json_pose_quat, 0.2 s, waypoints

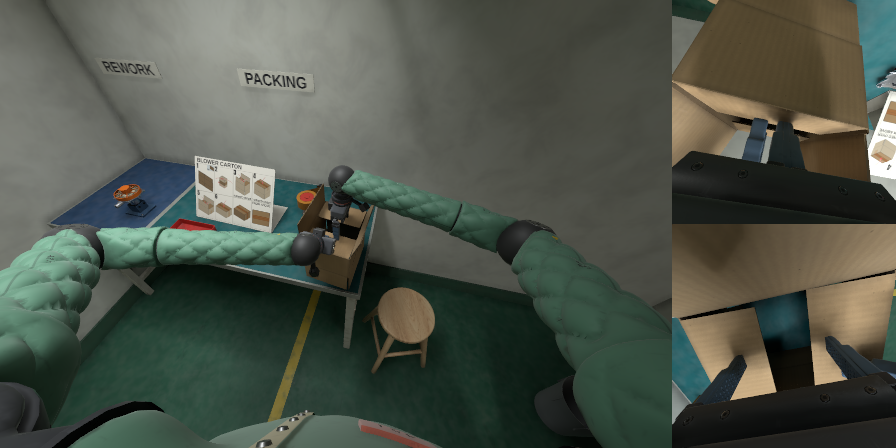R 767 39 219, 1 0 -100, -97 23 -1, 110. L 695 90 223, 75 -17 -64, 23 97 0, 0. Base. Head 5 46. Camera 148 8 876, 69 6 -72, 8 -100 0
{"right": {"position": [0.767, 0.039, 0.219], "rotation": [0.002, -0.621, 0.784, -0.004], "gripper": 0.110}, "left": {"position": [0.695, 0.090, 0.223], "rotation": [0.420, 0.103, 0.901, -0.048], "gripper": 0.000}, "base": [0.000, 0.000, 0.000], "head": [0.082, 0.799]}

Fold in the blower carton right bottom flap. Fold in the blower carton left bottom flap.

{"right": {"position": [0.766, 0.039, 0.218], "rotation": [0.000, -0.621, 0.784, 0.001]}, "left": {"position": [0.656, 0.110, 0.249], "rotation": [0.448, 0.101, 0.887, -0.051], "gripper": 0.040}}
